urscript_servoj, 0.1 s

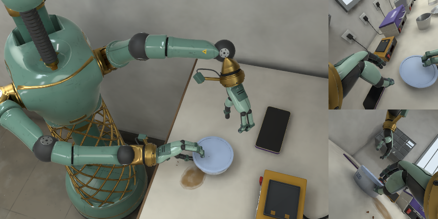R joints 88 -15 72 56 -52 16 -28, 464 262 846, 37 69 -62, 29 55 78, 30, tips 13 18 104, 18 61 105, 3 60 105. L joints 136 6 -61 65 -112 68 129, 470 381 935, 2 -14 -99, -99 -17 0, 43, tips 13 -12 105, 17 -67 106, 3 -68 106. Torso joints 510. Camera 918 18 1778, -56 21 -80, 45 89 -8
servoj([1.5420, -0.2594, 1.2583, 0.9711, -0.9151, 0.2829, -0.4867]) # right
rq_move(161) # right
set_thumb([0.013, 0.018, 0.104]) # right
set_index([0.018, 0.061, 0.105]) # right
set_middle([0.003, 0.060, 0.105]) # right
servoj([2.3820, 0.1009, -1.0596, 1.1264, -1.9510, 1.1834, 2.2482]) # left
rq_move(119) # left
set_thumb([0.013, -0.012, 0.105]) # left
set_index([0.017, -0.067, 0.106]) # left
set_middle([0.003, -0.068, 0.106]) # left
set_torso([0.510])

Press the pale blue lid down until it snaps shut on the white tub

servoj([1.5676, -0.2558, 1.2485, 0.9861, -0.8786, 0.2891, -0.4952]) # right
rq_move(162) # right
set_index([0.018, 0.061, 0.106]) # right
servoj([2.3818, 0.0984, -1.0615, 1.1243, -1.9516, 1.1843, 2.2531]) # left
rq_move(118) # left
set_thumb([0.013, -0.011, 0.105]) # left
